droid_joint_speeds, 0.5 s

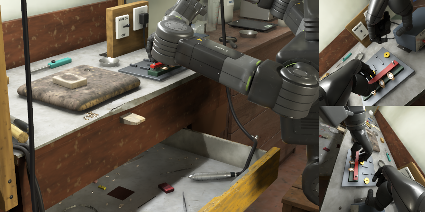R joints 123 55 -97 81 117 -71 -25, 572 -278 1011, 0 -1 -100, 62 78 -1, 13, tips 17 27 107, 17 67 108, 7 44 74, -10 40 66, -21 39 59. L joints 112 -1 -87 76 69 -77 64, 560 -142 965, 0 -2 -100, -96 27 -1, 11, tips 15 -34 124, 21 -61 125, 4 -59 125, -12 -57 122, -27 -57 110. Torso joints 181. Base. Camera -160 1397 1458, 40 -84 -36, -90 -44 2

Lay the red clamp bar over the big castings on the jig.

[0.00, 0.00, 0.00, 0.00, 0.00, 0.00, 0.00, 0.80, 0.000, -0.008, 0.000, -0.001, 0.007, -0.001, 0.000, 0.000, 0.000, 0.000, 0.000, 0.000, 0.000, 0.000, 0.000, -0.01, 0.00, 0.00, 0.01, -0.01, 0.00, 0.01, 0.87, 0.003, 0.033, 0.010, 0.001, -0.021, 0.007, 0.000, -0.010, 0.004, -0.001, -0.009, 0.001, 0.000, -0.002, 0.000, 0.000, 0.000, 0.000, 0.000]
